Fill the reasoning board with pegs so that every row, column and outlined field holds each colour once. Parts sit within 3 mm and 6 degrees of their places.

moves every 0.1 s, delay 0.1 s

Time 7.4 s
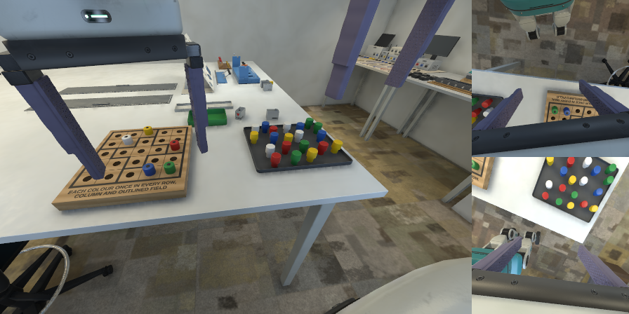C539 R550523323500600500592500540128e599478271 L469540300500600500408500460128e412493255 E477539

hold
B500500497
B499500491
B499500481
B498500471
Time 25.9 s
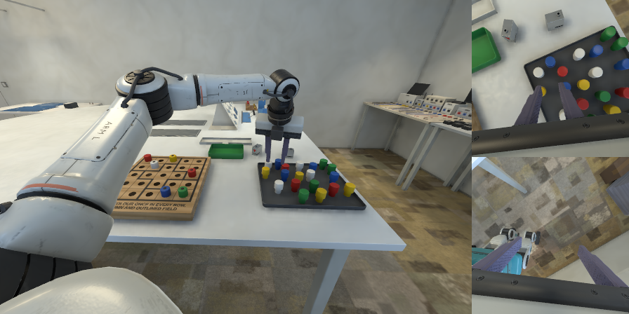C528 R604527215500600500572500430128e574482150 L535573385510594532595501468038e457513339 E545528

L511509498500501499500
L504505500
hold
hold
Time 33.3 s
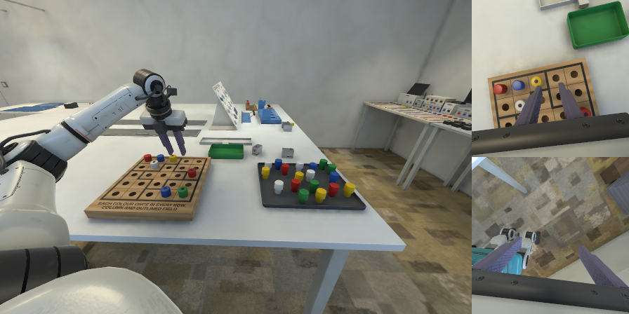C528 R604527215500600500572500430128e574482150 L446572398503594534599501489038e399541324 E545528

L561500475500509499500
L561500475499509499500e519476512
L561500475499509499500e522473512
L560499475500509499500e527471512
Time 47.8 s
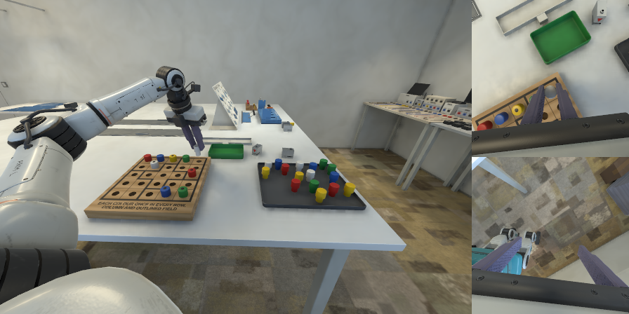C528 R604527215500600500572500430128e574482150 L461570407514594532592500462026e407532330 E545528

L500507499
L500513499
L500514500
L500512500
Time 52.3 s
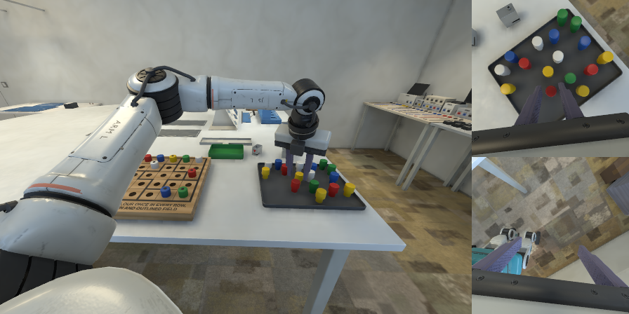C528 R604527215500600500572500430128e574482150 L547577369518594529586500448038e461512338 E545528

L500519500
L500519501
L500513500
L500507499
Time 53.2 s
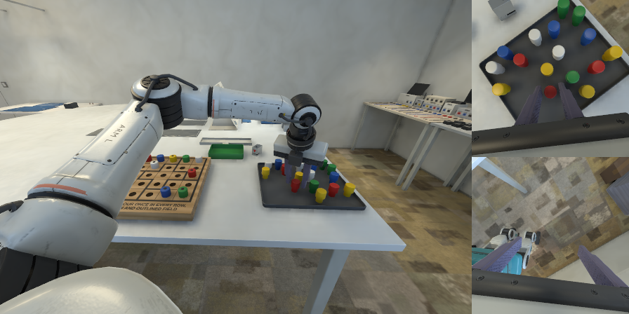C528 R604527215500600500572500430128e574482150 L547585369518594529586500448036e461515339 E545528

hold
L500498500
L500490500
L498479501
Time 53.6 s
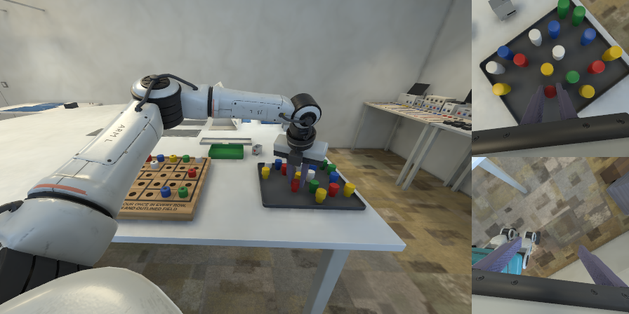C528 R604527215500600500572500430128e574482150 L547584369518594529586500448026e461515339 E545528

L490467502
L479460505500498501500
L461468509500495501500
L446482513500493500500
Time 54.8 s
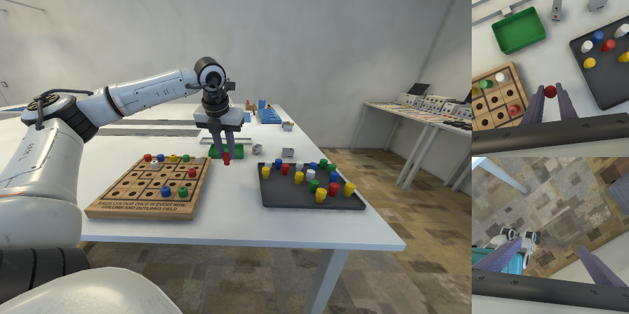C528 R604527215500600500572500430128e574482150 L487566383511594533596499471026e416522333 E545528

L437500515500492501500
L437500515500492501500
L437500515500492501500
L439501515500492501500
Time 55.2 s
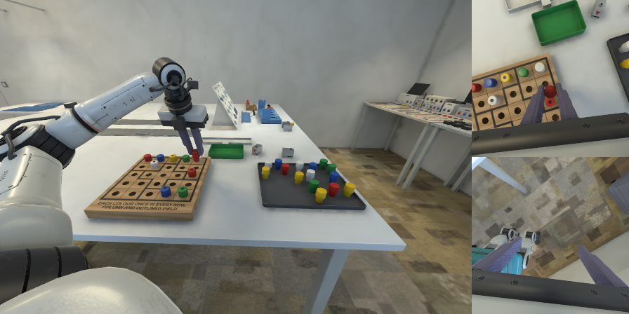C528 R604527215500600500572500430128e574482150 L460567389507594533598499482026e403535327 E545528

L444502513500493501500
L452504511500494501500
L467507509501496501500
L481509505501497501500
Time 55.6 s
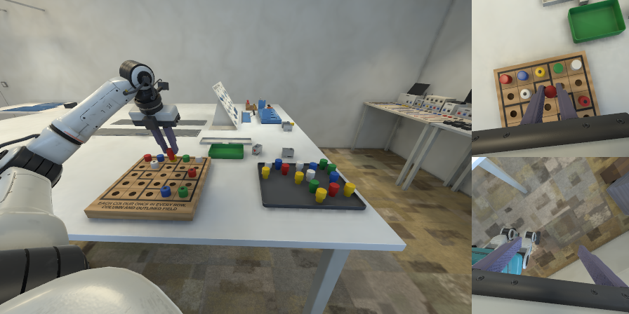C528 R604527215500600500572500430128e574482150 L437568394504594534600499492026e396545322 E545528

L492506503
L498502501
hold
hold
L500506500
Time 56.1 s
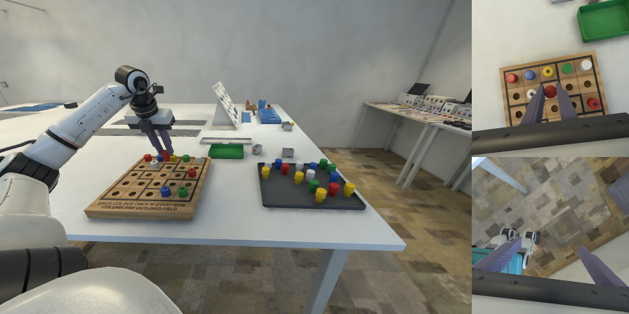C528 R604527215500600500572500430128e574482150 L434570395502594534600500493026e395547320 E545528

L500513500
L500515500
L500512500
L500509500
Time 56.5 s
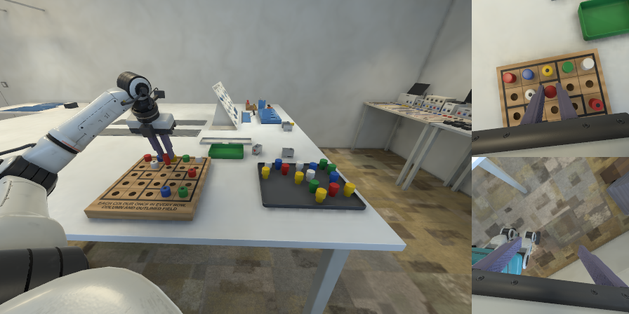C528 R604527215500600500572500430128e574482150 L434575395502594534600500493026e394549319 E545528

L500507500
L500507500
L500508500
L500509500e500506499
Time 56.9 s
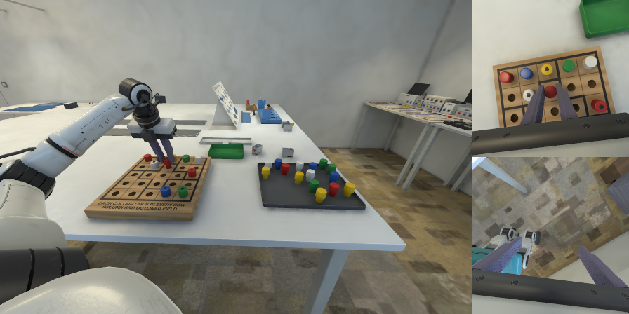C528 R604527215500600500572500430128e574482150 L434578395502594534600500493026e393550318 E545528

L500510500
L500506500
hold
L500500500
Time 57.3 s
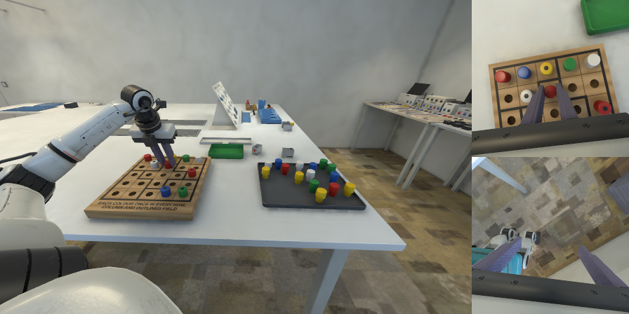C528 R604527215500600500572500430128e574482150 L434582395502594534600500493026e393552317 E545528

hold
L500500500500500500512
hold
hold
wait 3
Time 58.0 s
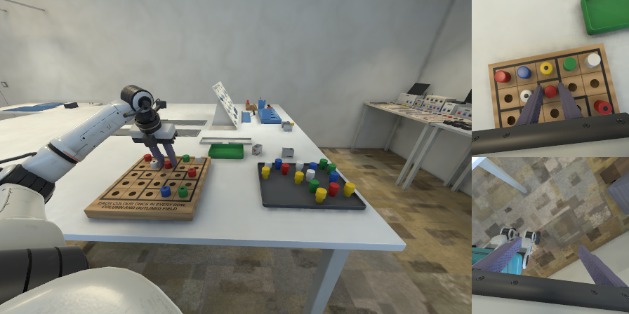C528 R604527215500600500572500430128e574482150 L434582395502594534600500493038e393552317 E545528

L500499500
L500491500
L503482500
L519478499500502500500
L536481497500503500500
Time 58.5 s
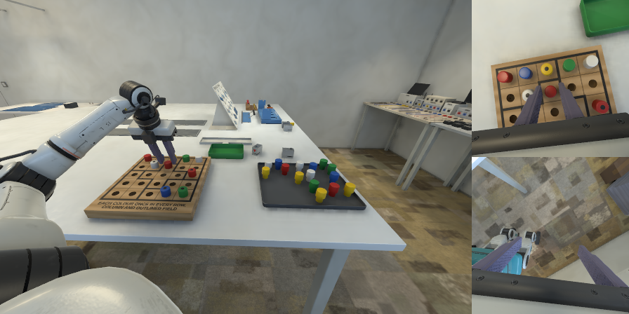C528 R604527215500600500572500430128e574482150 L435578395502594534600500493038e394550318 E545528

L547489496500504500500
L551496496500505500500
L552499497500505500500
L553499496500505500500
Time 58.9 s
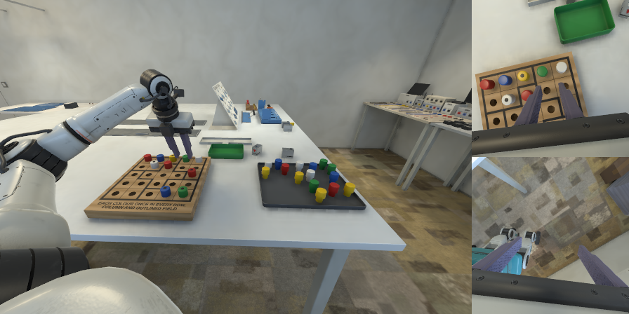C528 R604527215500600500572500430128e574482150 L456572393504594534599500486038e402538326 E545528

L554500496500505499500e524473515
L553500496500505499500
L552499496500505499500
L553500496500505499500
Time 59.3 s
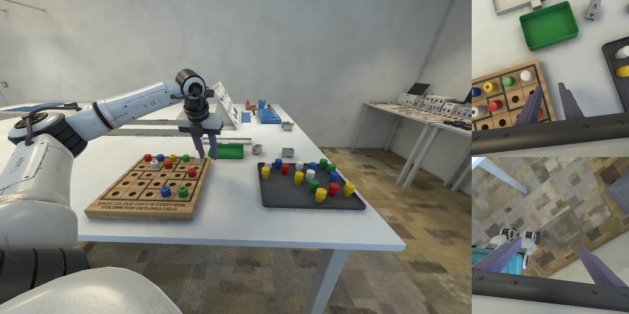C528 R604527215500600500572500430128e574482150 L476572392506594534598501480038e410529331 E545528

L554499496500505499500
L553499496500505499500
L553500496500505499500e541482509
L552501496500505500500
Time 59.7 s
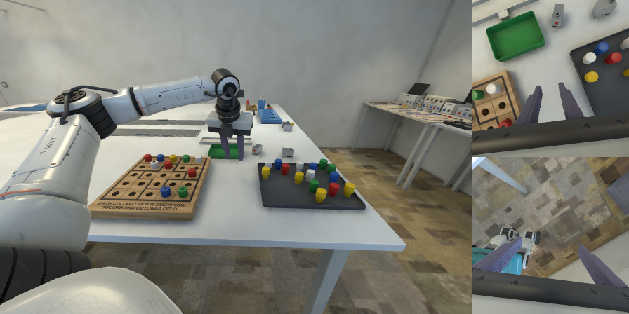C528 R604527215500600500572500430128e574482150 L499572390509594533596500473038e426520337 E545528

L549503497500504500500
L544506497500504499500
L530509498501503499500
L517510499501502499500
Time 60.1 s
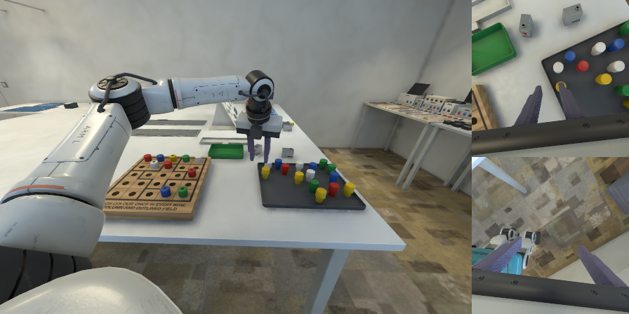C528 R604527215500600500572500430128e574482150 L521574388511594532594500467038e444515340 E545528

L507507499
hold
hold
hold
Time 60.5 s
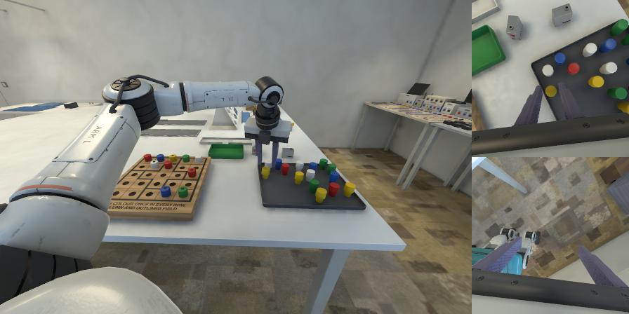C528 R604527215500600500572500430128e574482150 L525577388512594532594500466038e447516340 E545528

L500509501
L500518501
L499519501
L499514500
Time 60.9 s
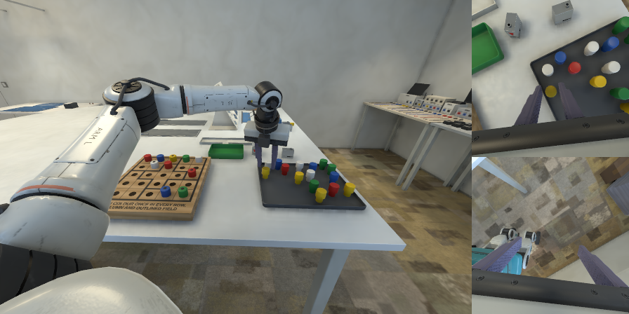C528 R604527215500600500572500430128e574482150 L525582388512594532594500465038e446518341 E545528

hold
L500502500
hold
hold
L500500500500500500479
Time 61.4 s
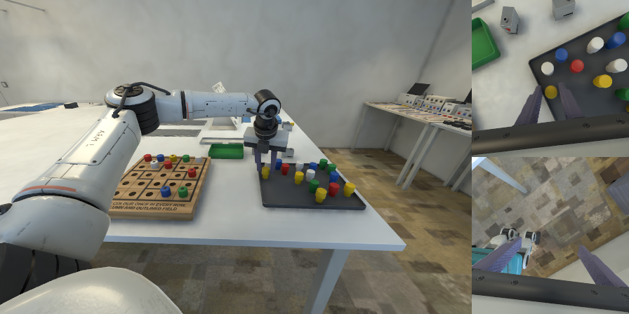C528 R604527215500600500572500430128e574482150 L525584388512594532594500466038e446519341 E545528

hold
hold
hold
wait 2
L500498500
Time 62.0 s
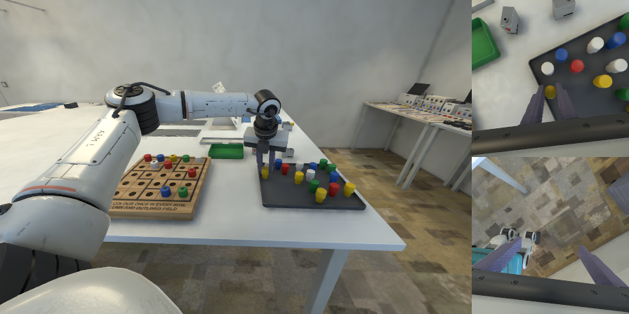C528 R604527215500600500572500430128e574482150 L525584388512594532594500466026e446519341 E545528

L500490500
L499479500
L491467500e495486495
L480461501500499500500
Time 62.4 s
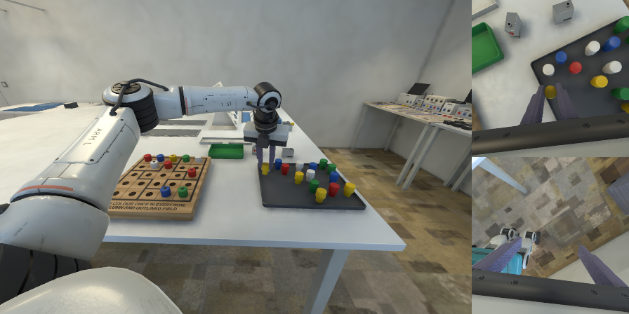C528 R604527215500600500572500430128e574482150 L525578388512594532594500465026e446518341 E545528

L465469503500497500500
L452482504499496501500
L446493505499496501500
L445498505500496500500
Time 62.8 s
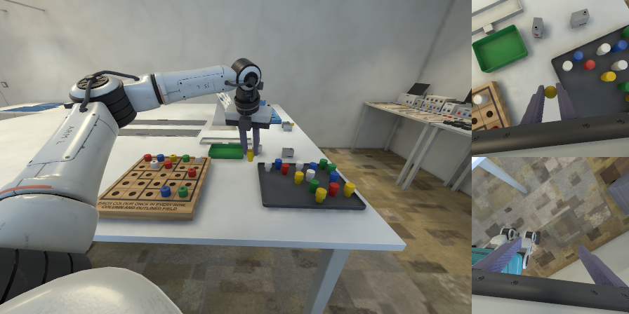C528 R604527215500600500572500430128e574482150 L508566389511594533595500469026e435515338 E545528

L445500505500496500500
L445500504500496501500
L445501505500496501500
L446501505500496501500
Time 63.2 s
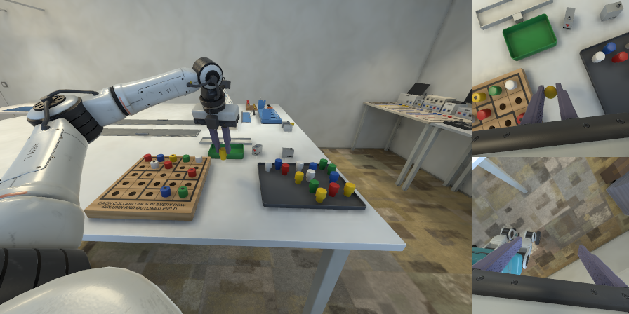C528 R604527215500600500572500430128e574482150 L484566391509594534597500475026e417523334 E545528

L446500505499496501500
L446501504499496501500
L448502504500496500500
L453505504500496500500
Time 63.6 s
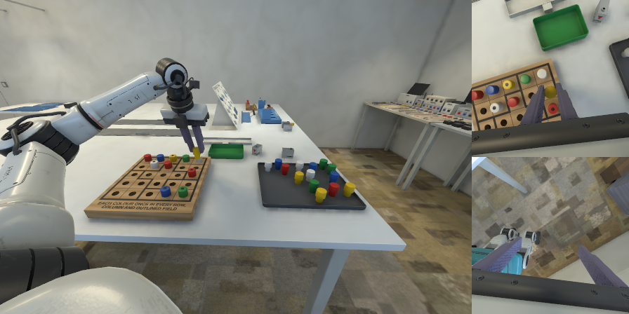C528 R604527215500600500572500430128e574482150 L460567393507594533598499480026e404534328 E545528

L466508503500497501500
L480510502
L492506501
hold
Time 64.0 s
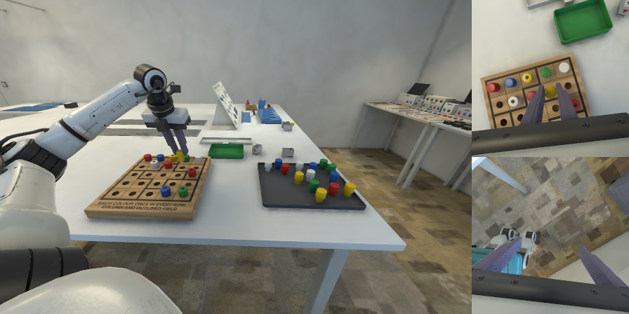C528 R604527215500600500572500430128e574482150 L447570394506594533599500484026e398542323 E545528

hold
L501507500
L501513500
L500514500
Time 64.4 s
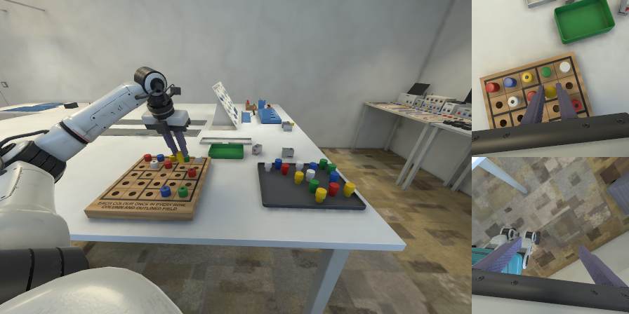C528 R604527215500600500572500430128e574482150 L447572394505594533599500484026e398542323 E545528

L500512500
L500510500
L500507500
L500506500
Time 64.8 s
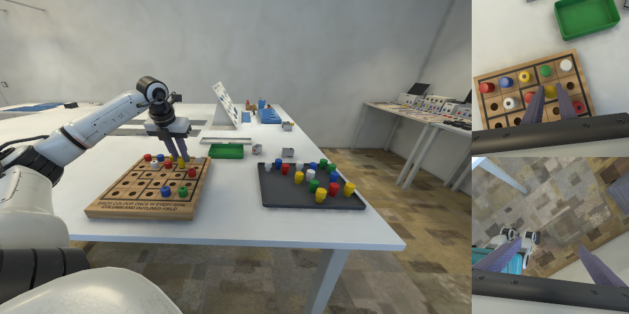C528 R604527215500600500572500430128e574482150 L447577394506594533599500484026e397544322 E545528

L500508500
L500510500
L500510500
L500506500
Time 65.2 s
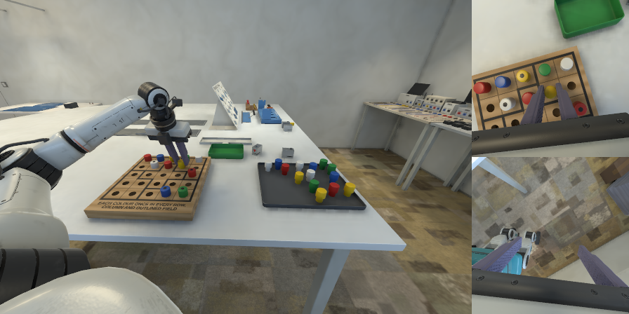C528 R604527215500600500572500430128e574482150 L447581394506594533599500484026e396545321 E545528

hold
L500500500
hold
L500500500500500500512
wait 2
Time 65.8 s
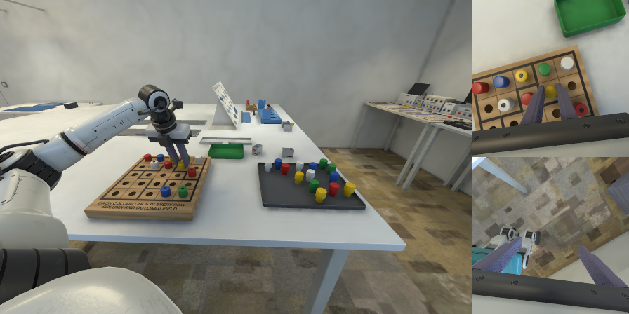C528 R604527215500600500572500430128e574482150 L447582394506594534599500484026e396546321 E545528

hold
L500498500
L500490500
L504481500
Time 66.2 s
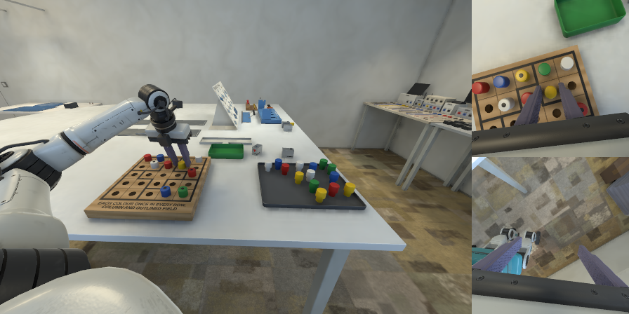C528 R604527215500600500572500430128e574482150 L447581394506594533599500484038e396546321 E545528

L522479498501502500500
L542482496502504499500
L556489495502506499500
L562496493502507499500e524470516
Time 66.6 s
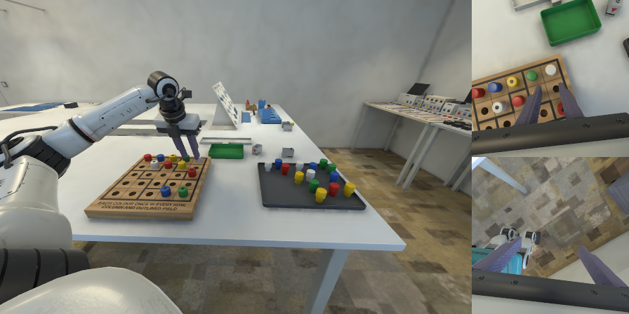C528 R604527215500600500572500430128e574482150 L463573393508593535598500478038e402537327 E545528

L564499493502507499500
L564498493502507498500
L565501493502508498500
L565500494502508498500
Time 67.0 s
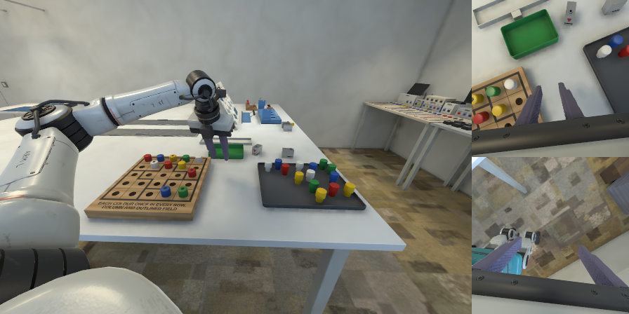C528 R604527215500600500572500430128e574482150 L488572390512592537595500469038e412527332 E545528

L565500493502507498500
L565499493503507498500e544480510
L565499493503508498500e547481507
L565499493502508498500
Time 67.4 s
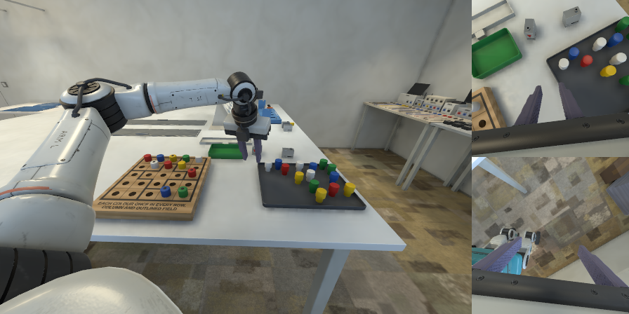C528 R604527215500600500572500430128e574482150 L516572387518591538591499459038e430518338 E545528

L565500493502507498500
L565500494503507498500
L565499494503508498500
L564499494503508498500
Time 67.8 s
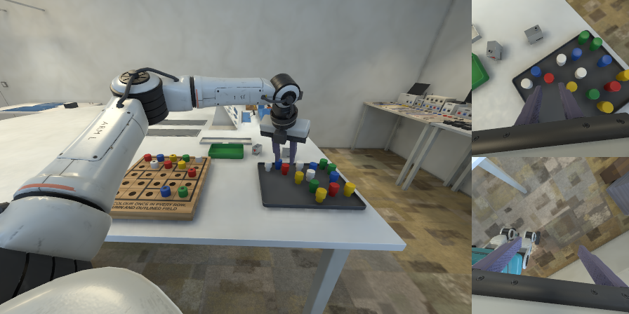C528 R604527215500600500572500430128e574482150 L544572384523589539586499449038e453513339 E545528

L564499494503508498500
L564500494502507498500
L558502494502506499500
L549505495503506499500
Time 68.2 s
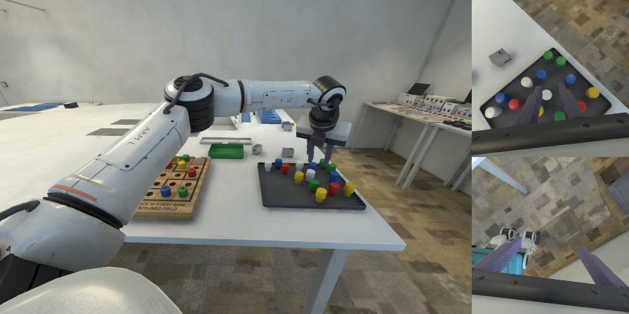C528 R604527215500600500572500430128e574482150 L572572381529588538580499440038e477515335 E545528

L533508498
L518510500501502499500
L508506501
hold
